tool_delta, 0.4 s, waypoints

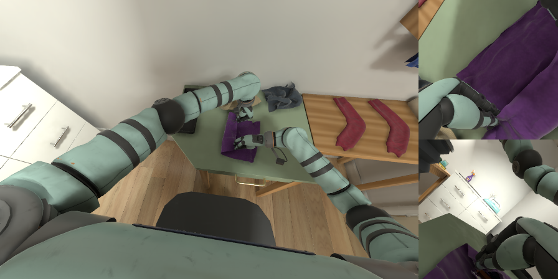R 104 532 243, -53 85 7, -84 -53 11, 0, tips 11 35 106, 17 40 105, 3 40 106. L 121 534 388, -47 87 14, -87 -48 7, 0, tips 12 -40 104, 20 -44 106, 3 -41 105. Base. Camera 1333, -2 88 47, 100 2 0

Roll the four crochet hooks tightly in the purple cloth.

R501493503499500500500t503515495i499491497m500494497 L500497504t503488495i497510496m500502499 B500500500
